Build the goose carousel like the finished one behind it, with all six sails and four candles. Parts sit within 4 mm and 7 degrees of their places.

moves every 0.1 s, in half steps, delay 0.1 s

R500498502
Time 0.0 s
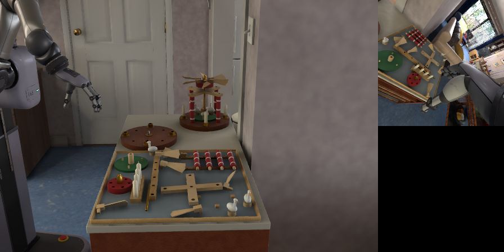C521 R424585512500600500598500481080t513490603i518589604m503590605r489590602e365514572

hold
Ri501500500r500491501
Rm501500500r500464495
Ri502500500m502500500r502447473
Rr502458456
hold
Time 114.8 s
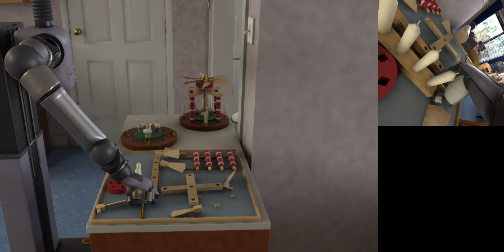C521 R467651487500600499600500505008t514524590i515554591m505536563r492534555e397550491

R498500502500500500500i500495500
Ri501495500
Ri500495500
Rt500501500i500495500
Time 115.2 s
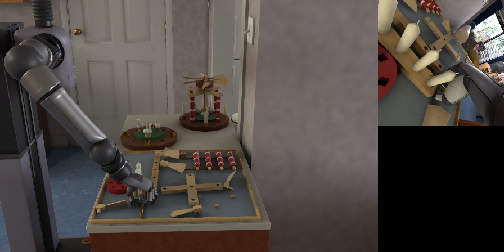C521 R467651487500600500600500505002t514529590i515550592m505536562r492534555e397550491

Rt500502500i500495500
Rt500504500i500499500
Rt500501499i500498499
Rt501504497i501495497m500500498r500500498
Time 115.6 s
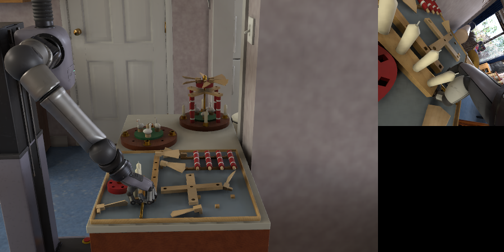C521 R467651487500600500600500505000t514530591i515547592m505536562r492534555e397550491

Rt502507496i502492495m500500497
Rt501507496r500500497
Rt501507497i501492496m500500497
R498500502r500500498
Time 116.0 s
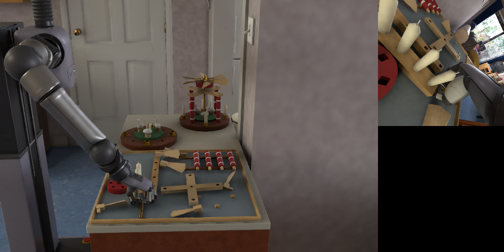C521 R467651487500600500600500505000t515531589i517546591m505537560r492534553e397550491

Rm500500497r500500498
Rr500500498
hold
Rm500500497r500501498
hold
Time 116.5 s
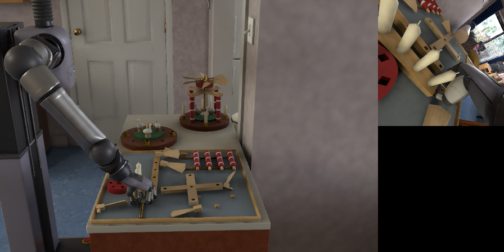C521 R467651487500600500600500505000t515531590i516546591m505537556r492534550e397550491

hold
Rm500501498r500501498
hold
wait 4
R500490502t502511494i503488493
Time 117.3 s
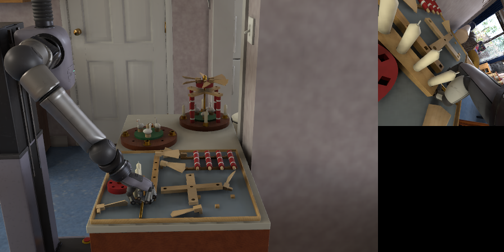C521 R467651487500600500600500505000t515531590i516546591m505538552r492536547e397550491

R500480502t502514492i503486491
R507466505504498499500t502515492r500501500
R518458509510496500500i503485490
R549452519525488501500
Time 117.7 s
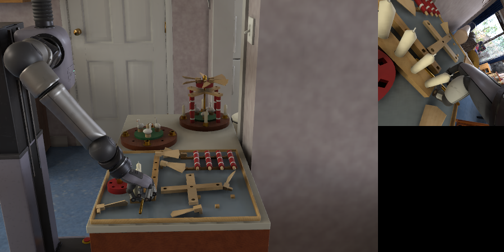C521 R467648487500600501600500505000t515531590i516546592m505538552r492536547e397548491

R575450536540480504500
R581450567553474508500
R567448597559470510500
R538448619557472511500
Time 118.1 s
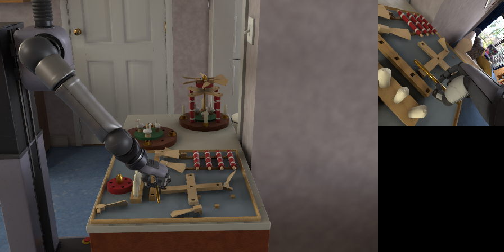C521 R478640495496597524599500517000t515531590i516545592m505538552r492537547e406546494

R512448628553474512500
R490452631548478513500
R476454631544478514500
R468456633540480514500
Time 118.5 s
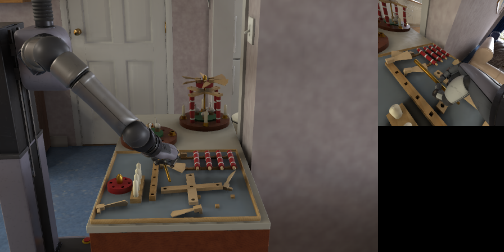C521 R480631517483585550595500531000t515531590i516545592m505538552r492537547e413546497

R464456634537480513500
R462458632535482513500e510486508
R460460633536482515500
R460462633534482518500
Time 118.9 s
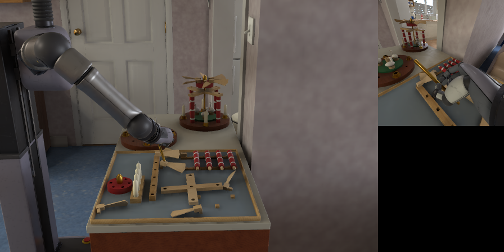C521 R474623540470570565591500542000t515531590i516545592m505538552r492537547e413543498

R460464633534482518500
R462464634533482520500
R464466636535482519500
R469468639535480521500
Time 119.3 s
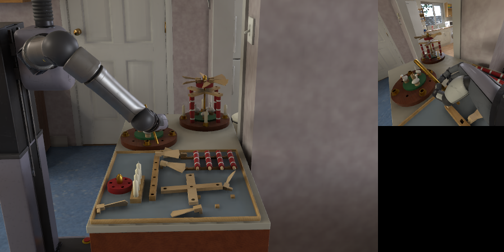C521 R466617563456552573586500552000t515531590i516545592m505538552r492537547e417543501

R472472641536480525500
R478476641536478527500
R480484643539478529500
R486492644539478531500
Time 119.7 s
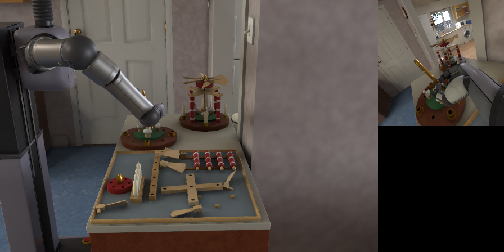C521 R461611587440528575578501562000t515531590i516545592m505538552r492537547e427546507

R489502637537478531500
R493520606528484525500
R495536566517490515500
R496534529507496507500
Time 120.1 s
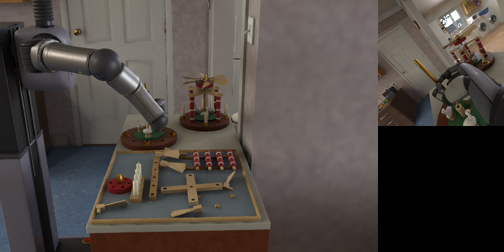C521 R459612608428503570570500572000t515531590i516545592m505538552r492537547e440558522

hold
R499504504
hold
hold
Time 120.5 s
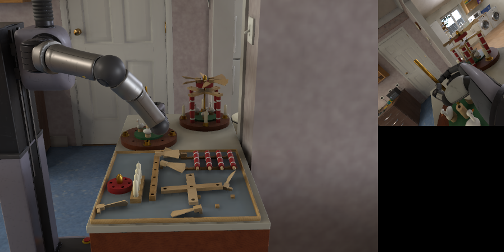C521 R459615610427500569569500573000t515531590i516545592m505538552r492537547e442563526

R498508498501500506500
R497514496502500512500
R497514496502500512500
hold
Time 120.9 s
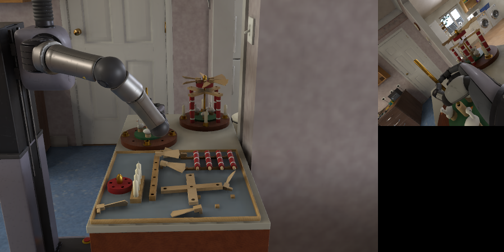C521 R459617610428496569569502573000t515531590i516545592m505538552r492537547e443564526

hold
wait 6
R496500503
R497502505502500500500
hold
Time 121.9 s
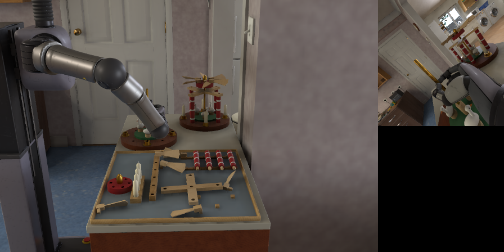C521 R459617609428495569569503573000t515531590i516545592m505538552r492537547e443565527

R498504502
R498504502
R498504502
R498504502
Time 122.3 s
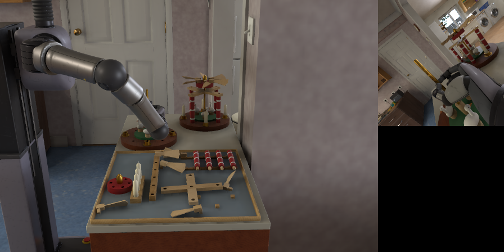C521 R459618610428494569569502573000t515531590i516545592m505538552r492537547e443566527

hold
R498506502
R498498502
hold
hold
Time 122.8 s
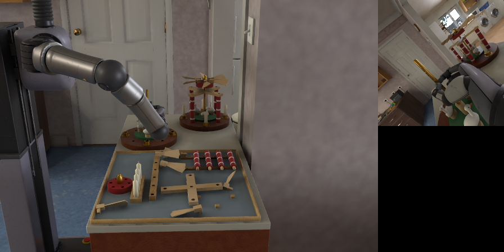C521 R459618610428494569569502573000t515531590i516545592m505538552r492537547e443567527

hold
Ri503485488
hold
R498498500
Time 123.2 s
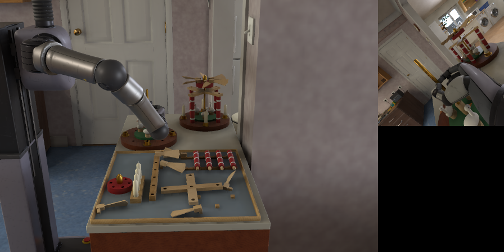C521 R459618610428494569569502573000t515531590i516545592m505538552r492537547e443566527

R498496500
R496494501
hold
hold
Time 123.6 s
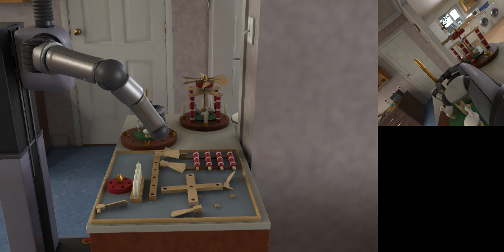C521 R459618610428494569569502573000t515531590i516545592m505538552r492537547e443566527

hold
R500498502
R500498502502500500500
R501500504504500497500
hold
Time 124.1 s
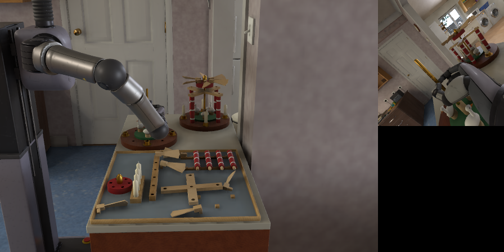C521 R459617610428494569569501573000t515531590i516545592m505538552r492537547e443566527

R498502502
R498502502502500500500
R498504502
R498504502
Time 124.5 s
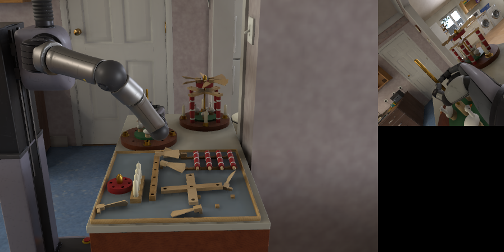C521 R459618610428494569569500573000t515531590i516545592m505538552r492537547e443567527

R498504502
R498504502
R498498502
hold
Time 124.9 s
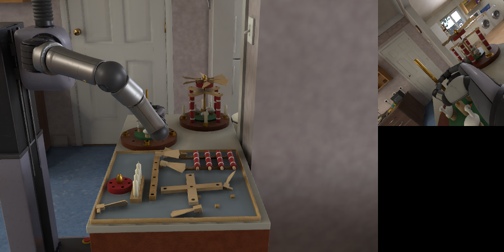C521 R459618610428493569569499573000t515531590i516545592m505538552r492537547e443568527

hold
hold
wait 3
R498496500
R498494500
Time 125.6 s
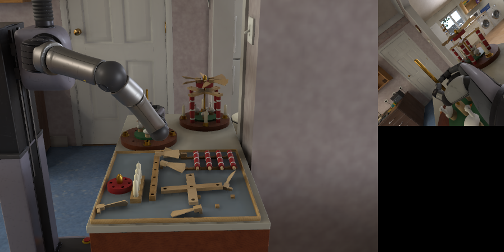C521 R459618610428493569569499573000t515531590i516545592m505538552r492537547e443567527

R498494502502500500500
R499496504504500499500
hold
R499500504
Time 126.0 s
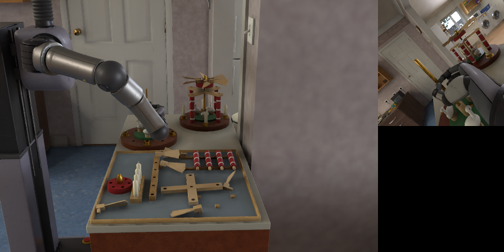C521 R459617610428493569569499573000t515531590i516545592m505538552r492537547e443567527

R499502504
R498504502
R498504502
R498506502
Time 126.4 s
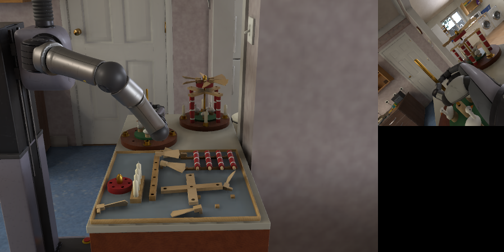C521 R459618610428492569569498572000t515531590i516545592m505538552r492537547e443568527

hold
R498506502
hold
R498506500
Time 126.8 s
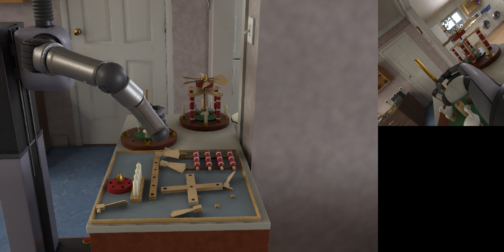C521 R459619610428492569569498572000t515531590i516545592m505538552r492537547e443569528

R498508500
R498512502
R498512502t501514493
R498512502
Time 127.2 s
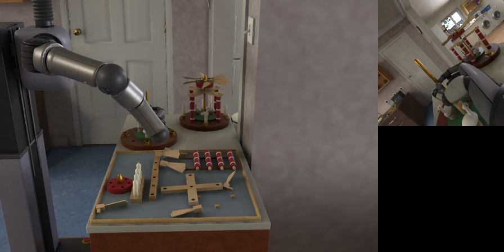C521 R459620610428492569569498572000t515531590i516545592m505538552r492537547e443570528

R498514502
R498514502
R498514502
R498514502
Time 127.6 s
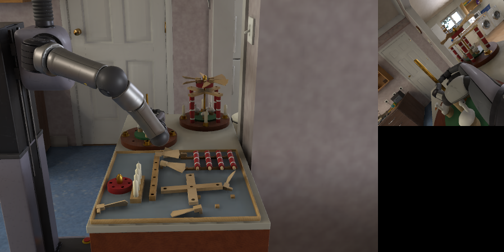C521 R459623610428492569569498572000t515531590i516545592m505538552r492537547e443572529

hold
hold
R498498502
hold
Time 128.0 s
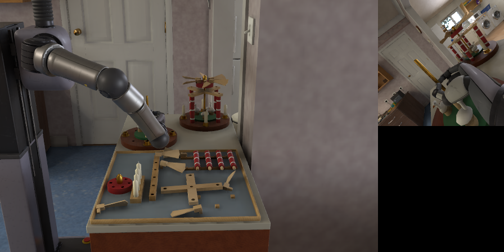C521 R459624610428492569569498573000t515531590i516545592m505538552r492537547e443573530

hold
hold
hold
hold
R498500500t501511494i503487490
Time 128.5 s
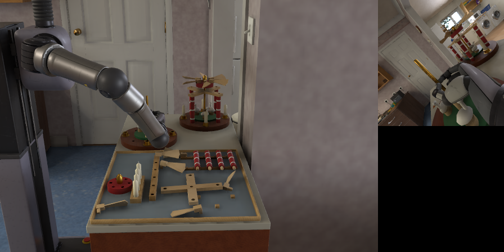C521 R459624610428492569569498572000t515531590i516545592m505538552r492537547e443573530

Rt500504498i501495497
Rt500499500i500501500
Rt500498500i500502500
Rt500497500i500503500
